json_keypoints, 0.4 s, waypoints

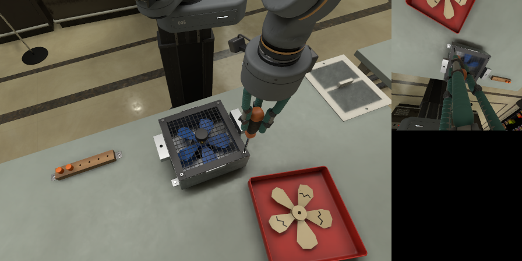R 557 94 252, 1 0 -100, 94 -34 1, 31. Base. Camera 807 -63 687, -50 4 -86, 15 99 -4
{"arm": {"points": [555.6, 93.9, 371.6, 532.8, 102.1, 251.4, 580.5, 85.0, 251.9]}, "base": [0.0, 0.0, 0.000]}

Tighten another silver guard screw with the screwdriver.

{"arm": {"points": [556.4, 95.3, 369.6, 551.6, 115.5, 249.6, 562.3, 75.5, 249.6]}, "base": [0.1, -0.4, 0.000]}
